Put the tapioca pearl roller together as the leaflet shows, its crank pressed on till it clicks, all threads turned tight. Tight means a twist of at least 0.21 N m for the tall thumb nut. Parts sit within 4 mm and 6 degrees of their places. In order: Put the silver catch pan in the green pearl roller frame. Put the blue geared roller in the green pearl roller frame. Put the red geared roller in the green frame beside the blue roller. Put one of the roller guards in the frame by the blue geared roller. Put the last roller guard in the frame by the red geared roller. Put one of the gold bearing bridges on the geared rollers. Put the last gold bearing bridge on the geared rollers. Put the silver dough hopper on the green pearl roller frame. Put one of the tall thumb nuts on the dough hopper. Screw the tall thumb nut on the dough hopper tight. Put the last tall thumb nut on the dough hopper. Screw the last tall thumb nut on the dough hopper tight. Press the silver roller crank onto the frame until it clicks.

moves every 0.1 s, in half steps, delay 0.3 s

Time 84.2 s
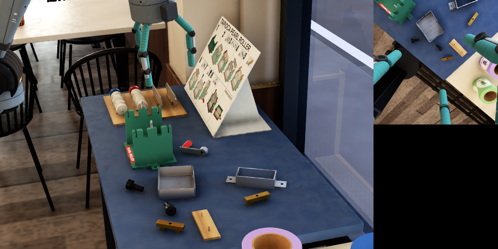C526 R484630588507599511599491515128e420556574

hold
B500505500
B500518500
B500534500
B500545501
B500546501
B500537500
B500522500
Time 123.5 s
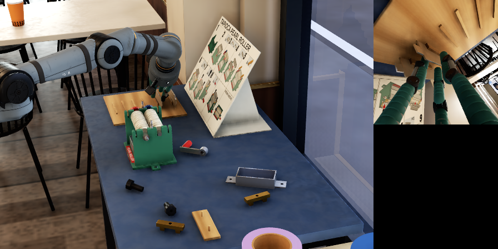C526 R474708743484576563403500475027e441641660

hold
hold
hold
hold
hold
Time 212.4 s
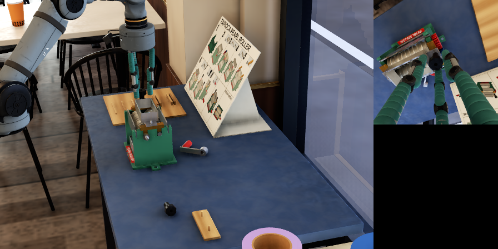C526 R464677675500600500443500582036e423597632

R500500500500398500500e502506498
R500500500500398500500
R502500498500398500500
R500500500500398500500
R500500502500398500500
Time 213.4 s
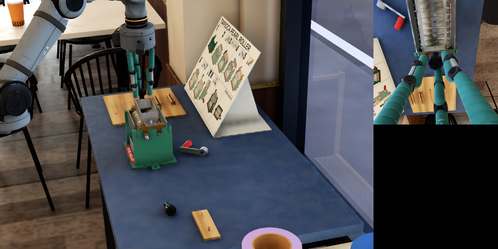C526 R464677675500600500441500419031e423597633

R500500500500600500500
R500500500500492500500
R500500500500448500500
hold
hold
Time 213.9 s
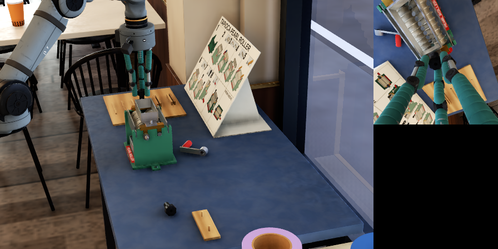C526 R464677675500600500410500455027e423597633

hold
R500500500500544500500
R500500500500588500500
R500500500500604500500
R500500500500468500500
hold
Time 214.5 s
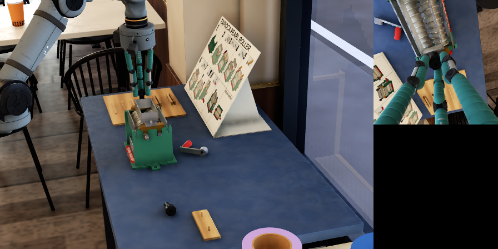C526 R464677675500600500415500448026e423596633

hold
hold
hold
R500500500500546500500
R500500500500592500500
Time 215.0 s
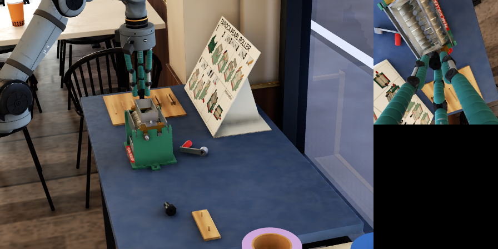C526 R464677675499600500412500453026e423596633

R500500500500608500500
R500500500500464500500
hold
hold
hold
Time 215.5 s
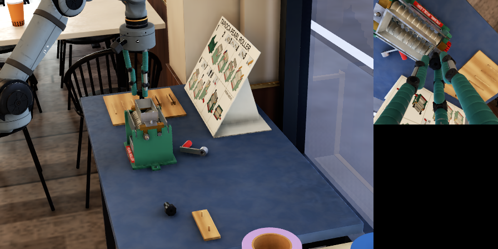C526 R464677675499600500400499504026e423596634

hold
R500500500500542500500
R500500500500588500500
R500500500500606500500
R500500500500464500500
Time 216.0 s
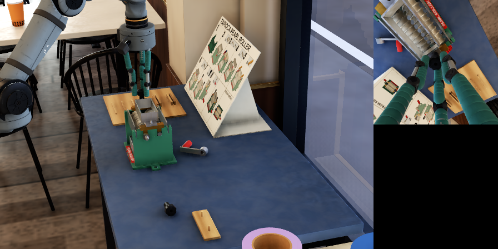C526 R464677675499600500405499469026e423596634

hold
hold
hold
hold
R500500500500540500500
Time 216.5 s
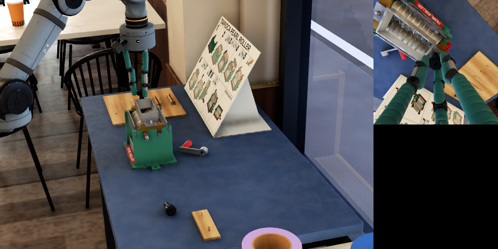C526 R464677675499600500401500487026e423595634

R500500500500584500500
R500500500500602500500
R500500500500464500500
hold
hold
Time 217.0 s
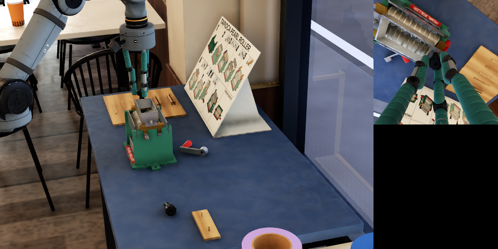C526 R464677675500600500401500515026e423595634

hold
hold
R500500500500544500500
R500500500500590500500
R500500500500608500500
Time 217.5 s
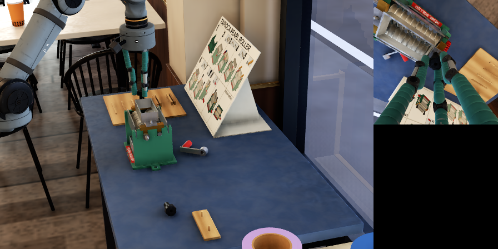C526 R464677675500600500400500500026e423595634

R500500500500458500500
hold
hold
hold
hold
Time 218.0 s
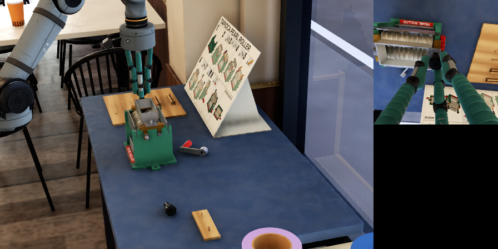C526 R464677675500600500406500535026e423594634

R500500500500542500500
R500500500500586500500
R500500500500604500500
R500500500500460500500
hold
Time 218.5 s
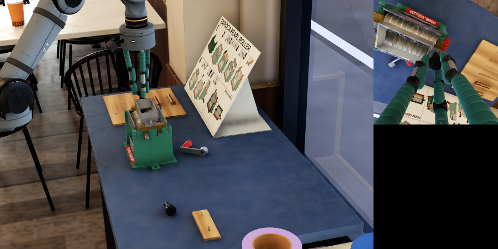C526 R464677675500600500403500526026e423594634

hold
hold
hold
R500500500500540500500
R500500500500582500500
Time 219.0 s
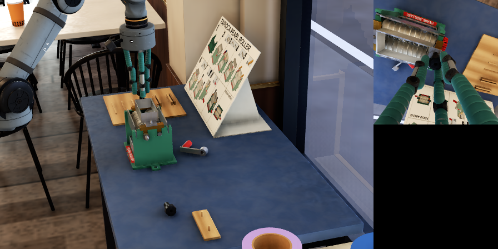C526 R464677675500600500404500528026e423594634

R500500500500600500500
R500500500500464500500
hold
hold
hold
